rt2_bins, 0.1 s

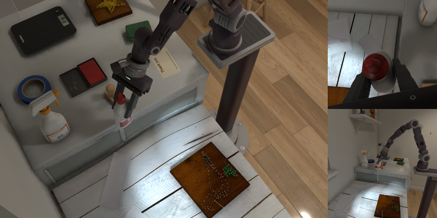R 577 76 291, 49 17 -86, 34 -94 1, 40. Camera 772 638 1329, -26 -41 -87, -84 54 0

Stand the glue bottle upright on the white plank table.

0 116 139 120 128 128 121 176
